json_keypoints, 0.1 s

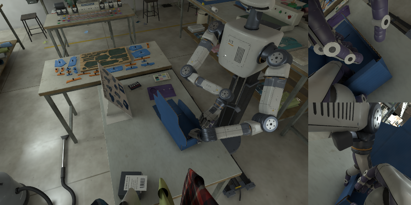R 442 176 893, 17 6 -98, 98 3 17, 28, tips 15 25 124, 21 68 126, 4 68 125, -13 68 121, -27 71 109. L 520 180 805, 1 7 -100, 14 99 7, 4, tips 16 -39 123, 20 -58 125, 4 -58 124, -12 -58 121, -27 -56 109. Base. Camera 1050 594 1799, -35 -61 -71, -85 52 -4
{"right": {"points": [421.6, 168.5, 1011.0, 418.1, 174.9, 888.8, 465.6, 176.1, 897.0], "thumb": [14.7, 25.1, 124.3], "index": [20.8, 68.3, 125.5], "middle": [3.8, 68.3, 125.2], "ring": [-12.8, 68.5, 121.5], "little": [-27.0, 71.3, 108.9]}, "left": {"points": [518.4, 172.3, 924.3, 521.5, 192.3, 805.4, 518.1, 168.5, 803.8], "thumb": [16.4, -38.7, 122.9], "index": [19.7, -57.8, 124.6], "middle": [3.8, -57.8, 124.2], "ring": [-11.8, -57.6, 121.0], "little": [-26.9, -56.2, 108.9]}, "base": [0.0, 0.0, 0.000]}

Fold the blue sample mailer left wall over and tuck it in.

{"right": {"points": [422.3, 168.8, 1010.6, 418.7, 175.1, 888.4, 466.2, 176.4, 896.6], "thumb": [14.8, 25.8, 125.0], "index": [20.8, 68.4, 125.5], "middle": [3.7, 68.3, 125.2], "ring": [-12.9, 68.4, 121.5], "little": [-27.1, 71.1, 108.8]}, "left": {"points": [517.4, 173.0, 919.0, 519.7, 191.5, 800.1, 516.9, 171.7, 798.6], "thumb": [16.4, -47.7, 119.9], "index": [19.7, -49.8, 121.6], "middle": [4.0, -54.8, 123.2], "ring": [-11.7, -55.9, 120.2], "little": [-26.9, -56.1, 108.8]}, "base": [0.0, -0.1, 0.000]}
